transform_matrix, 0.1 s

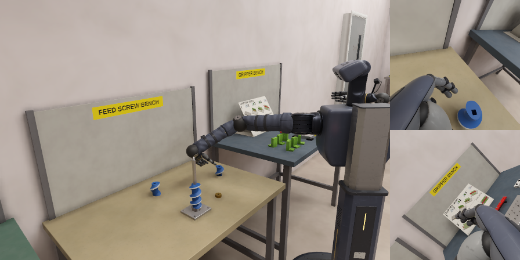R 438 -66 474, -1 100 -6, 100 1 5, 96, tips 15 -12 123, 21 106 124, 4 106 125, -13 107 122, -28 104 102. L 266 695 103, 34 -70 -63, -81 -55 17, 74, tips 15 -3 124, 24 -91 125, 6 -91 126, -10 -40 66, -21 -39 59. Camera -1236 564 731, 95 14 -27, 13 -99 -4
right matrix: -0.050 0.999 -0.006 0.438 0.055 0.009 0.998 -0.066 0.997 0.049 -0.056 0.474; gripper: 0.096; thumb: 0.015 -0.012 0.123; index: 0.021 0.106 0.124; middle: 0.004 0.106 0.125; ring: -0.013 0.107 0.122; little: -0.028 0.104 0.102
left matrix: 0.472 -0.814 0.337 0.266 -0.458 -0.554 -0.695 0.695 0.753 0.174 -0.635 0.103; gripper: 0.074; thumb: 0.015 -0.003 0.124; index: 0.024 -0.091 0.125; middle: 0.006 -0.091 0.126; ring: -0.010 -0.040 0.066; little: -0.021 -0.039 0.059

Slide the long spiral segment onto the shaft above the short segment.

right matrix: -0.050 0.999 -0.006 0.438 0.055 0.008 0.998 -0.066 0.997 0.050 -0.055 0.474
left matrix: 0.443 -0.847 0.294 0.272 -0.486 -0.503 -0.715 0.698 0.753 0.174 -0.635 0.100; thumb: 0.015 -0.002 0.125
